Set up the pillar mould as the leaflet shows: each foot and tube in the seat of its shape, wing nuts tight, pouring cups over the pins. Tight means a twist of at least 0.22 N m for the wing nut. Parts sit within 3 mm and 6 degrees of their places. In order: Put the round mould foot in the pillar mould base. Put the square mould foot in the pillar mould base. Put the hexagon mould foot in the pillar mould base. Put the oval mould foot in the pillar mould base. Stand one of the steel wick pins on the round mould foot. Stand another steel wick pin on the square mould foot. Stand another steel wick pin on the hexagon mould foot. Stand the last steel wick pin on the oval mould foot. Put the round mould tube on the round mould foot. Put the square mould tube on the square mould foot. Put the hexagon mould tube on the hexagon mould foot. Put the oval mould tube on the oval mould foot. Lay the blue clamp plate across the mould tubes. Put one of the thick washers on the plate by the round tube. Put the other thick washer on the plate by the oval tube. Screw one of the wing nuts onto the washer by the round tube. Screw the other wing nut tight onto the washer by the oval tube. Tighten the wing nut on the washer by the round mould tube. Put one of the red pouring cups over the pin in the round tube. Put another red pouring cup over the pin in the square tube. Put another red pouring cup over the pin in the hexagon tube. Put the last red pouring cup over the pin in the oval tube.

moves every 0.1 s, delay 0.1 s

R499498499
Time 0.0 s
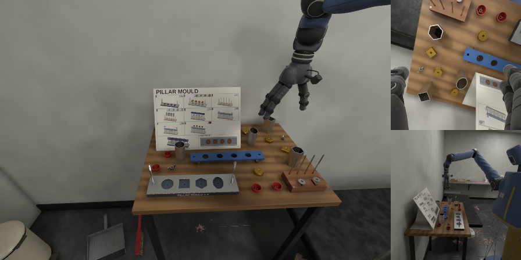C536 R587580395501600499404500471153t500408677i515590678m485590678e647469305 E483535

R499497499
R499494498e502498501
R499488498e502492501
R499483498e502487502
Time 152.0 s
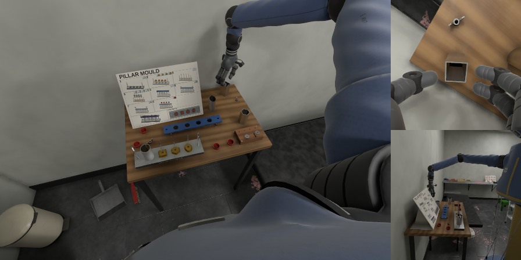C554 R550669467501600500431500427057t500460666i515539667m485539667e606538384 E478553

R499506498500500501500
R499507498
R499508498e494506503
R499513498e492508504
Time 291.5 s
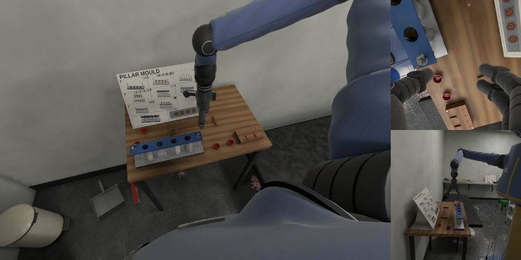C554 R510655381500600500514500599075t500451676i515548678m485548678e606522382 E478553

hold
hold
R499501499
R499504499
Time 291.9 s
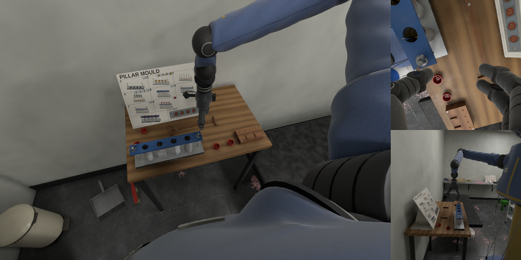C554 R510656381500600500514500599075t500451676i515548678m485548678e606522382 E478553

R500507499
R500509498
R499507498
R499505498
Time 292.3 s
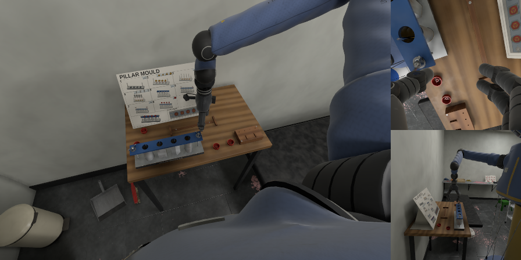C554 R510659381500600500514500599075t500451676i515548678m485548678e605525383 E478553

R502503494
R505501489500501501500
R504499484
R501499482
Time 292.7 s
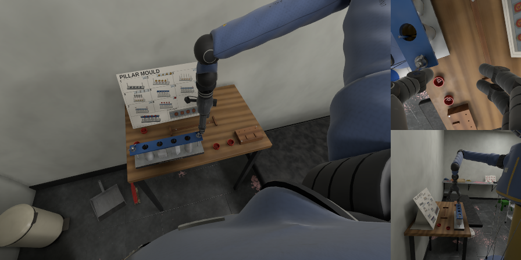C554 R511661377499600500515500599075t500451676i515548678m485548678e607526382 E478553

R494499483e495499502
R489500484t500494501
R483499487t500488502
R479499492t500484502
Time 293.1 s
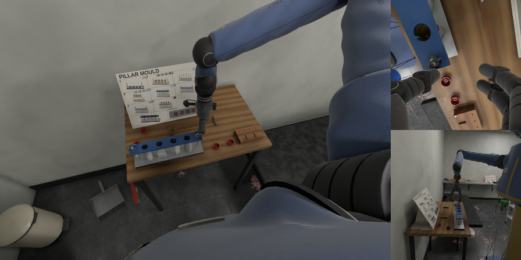C554 R509660372500600500514500599062t500463675i515548678m485548678e602525383 E478553

R477499499t500480502
R476499504t500477502
R476499507t500476502
R478499507t500477501
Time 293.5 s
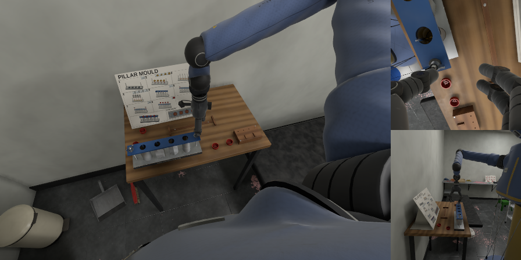C554 R504660374502600499510501599069t500457676i515548678m485548678e595524386 E478553

Rt500478501
R488501498t500483500
R495501491
R500501486t500487500
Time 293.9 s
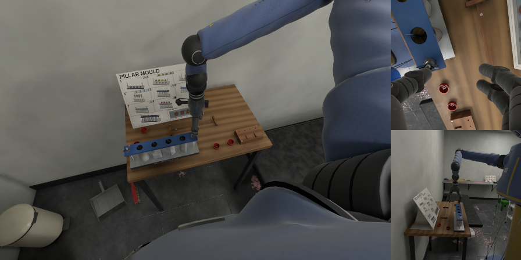C554 R503659374501600499512501599077t500449676i515548678m485548678e597524386 E478553

R503501485e507502498
R504501487t500486500
R503499493t500499500
Rt500511500
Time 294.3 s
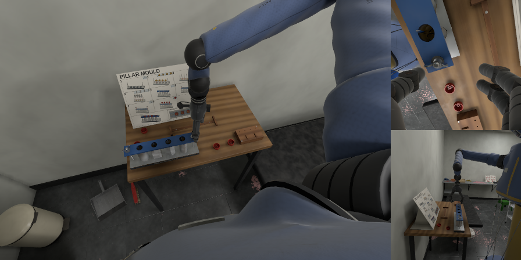C554 R504660370500600500514500599090t500436677i515548678m485548678e598524386 E478553

Rt500513500
Rt500511500
Rt500506500
R499498498i500496496m500496496
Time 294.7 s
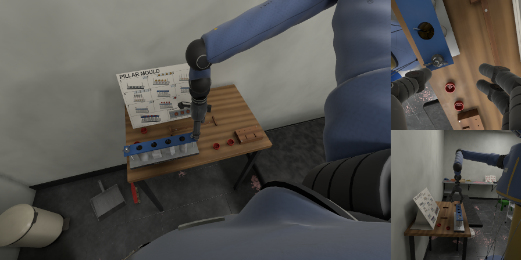C554 R505660370499600500515500599076t500449677i515548678m485548678e599525385 E478553

R499494498t500508492i500488484m500488484
R499490498500503500500t500512486i500487482m500487482
R498485497500510500500t500513483i500489487m500489487
R497483496500518500500t500511489i500490495m500490495
